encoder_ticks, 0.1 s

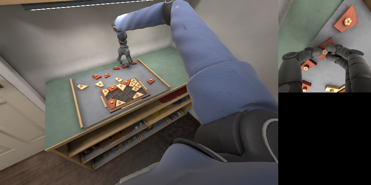R joints 106 30 -128 63 -69 24 -93, 975 -395 862, 1 -1 -100, -81 -59 0, 7, tips 0 -17 158, 15 10 159, -15 14 160. Torso joints 618. Base. Camera 127 -47 1434, 59 -35 -73, -51 -86 0
3254,2391,592,2769,1267,2326,991,7,0,-17,158,15,10,159,-15,14,160,618,0,0,2048

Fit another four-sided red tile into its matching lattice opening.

3258,2392,593,2771,1264,2327,991,3,0,-15,157,15,11,159,-15,12,159,618,0,0,2048
